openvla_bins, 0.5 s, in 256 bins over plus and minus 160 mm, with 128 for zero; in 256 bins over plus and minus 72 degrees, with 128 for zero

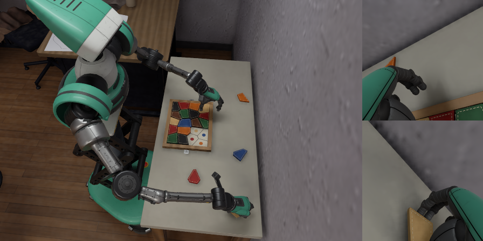R 233 372 1194, 0 61 79, 99 -13 11, 50, tips 15 14 124, 23 79 125, 7 79 125, -10 40 62, -21 40 56. L 146 -61 1449, -9 63 77, -98 7 -17, 72, tips 15 -3 124, 24 -90 126, 7 -90 125, -10 -40 65, -21 -38 58. Base. Camera 1196, 0 -61 -79

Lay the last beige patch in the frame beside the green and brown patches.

104 60 140 128 136 144 95 128 128 128 128 128 128 128 128 128 128 128 126 128 128 127 213 90 180 130 124 116 190 128 128 128 128 128 128 128 128 128 128 128 128 128 127 129 128 128 128
